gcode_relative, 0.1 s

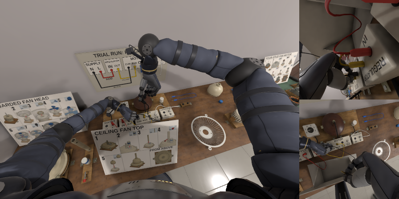R 429 35 358, -56 39 -74, 53 -51 -67, 0, tips 16 37 125, 19 59 126, 7 45 62, -10 43 56, -22 42 51. L 499 89 72, 25 -76 -60, 90 41 -15, 0, tips 13 -38 123, 16 -58 127, 7 -45 63, -10 -43 56, -22 -42 51. Base. Head 0 50. Camera 127 0 712, 64 0 -76, 0 -100 0

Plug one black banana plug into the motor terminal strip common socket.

T2 M100 (thumb) -1.0 6.7 2.3
T2 M100 (index) -1.1 -8.7 2.6
